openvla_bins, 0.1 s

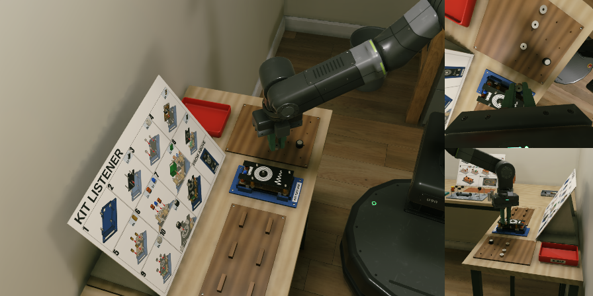R 137 -10 1167, 8 62 78, 96 -26 11, 14. Camera 995, -8 -62 -78

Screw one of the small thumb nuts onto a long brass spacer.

131 133 124 126 107 102 0
